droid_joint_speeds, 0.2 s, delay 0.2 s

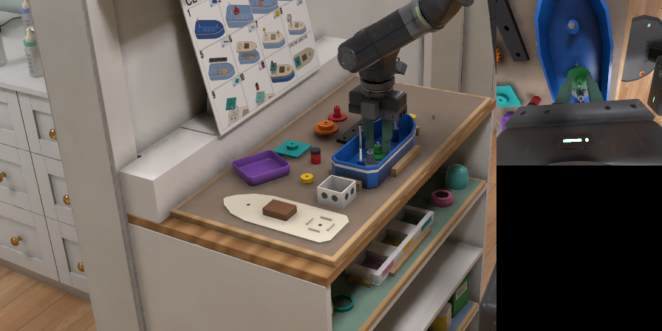R joints 17 29 96 0 56 81, 455 -189 58, 0 0 -100, -99 14 0, 28. Torso joints 366. Base. Camera -49 1303 857, 43 -77 -47, -89 -44 -8

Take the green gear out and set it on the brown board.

[0.00, -0.01, 0.01, 0.00, -0.02, 0.00, 1.00, 0.000, 0.000, 0.000, 0.00]
